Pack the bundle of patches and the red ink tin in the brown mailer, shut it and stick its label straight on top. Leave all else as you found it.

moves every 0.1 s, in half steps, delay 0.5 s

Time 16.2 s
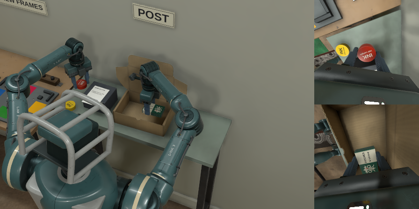C545 R490802543500600500534500594052e526747477 L410797583500600500582500558050e364746523

L514484479500492500500
L514486479500494500500
R502490500 L512486479500494500500
R502472500 L513484481500492500500
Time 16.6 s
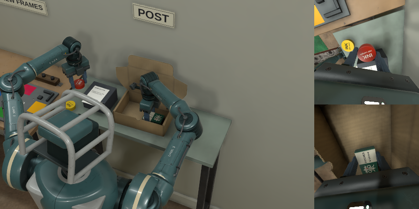C545 R490812544500600500535500594052e526751478 L409793579500600500579500561050e361743521

R502444500 L534488475500490498500
R504414498 L570494467500486500500
R518408493502500506496 L595498461500482500500e555482510
R541424485507502518500 L603500460500480500500e563480507
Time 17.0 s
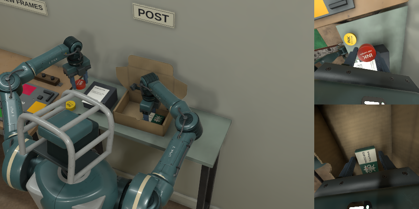C545 R490813543500600500536500593068e526750478 L412790574499600500576501565050e360742520

R564446477512504527496 L601500460500480500500
R582462472514506531496 L601498460500480500500
R588470469517506533496 L601498460500480500500
R588474469517506533496 L601500460500480500500
